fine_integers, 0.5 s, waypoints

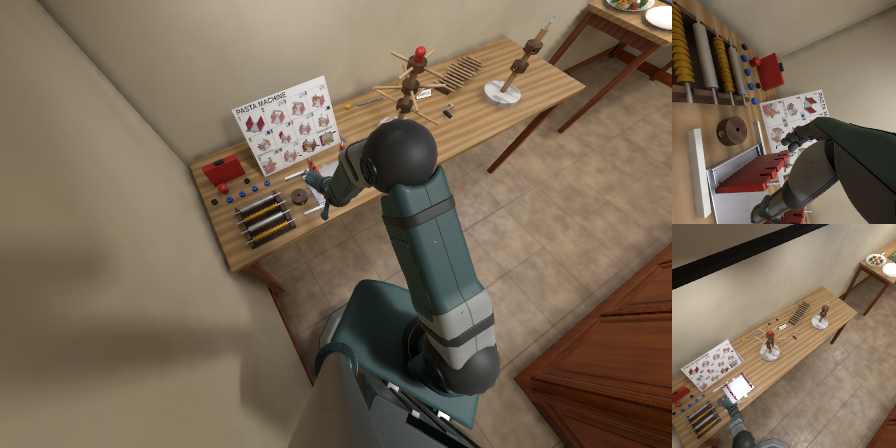R 423 481 1004, 47 7 -88, 15 98 16, 89, tips 15 -5 125, 23 99 126, 7 98 125. Base. Camera -6 201 1737, 38 19 -90, 45 -89 0
42287,48123,100396,2586,26392,1581,8852,1508,-496,12452,2342,9873,12580,653,9840,12546,0,0,0

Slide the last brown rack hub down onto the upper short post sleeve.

38308,58011,92055,-2543,24642,851,8839,1518,-501,12445,2333,9804,12569,648,9859,12545,1,0,1
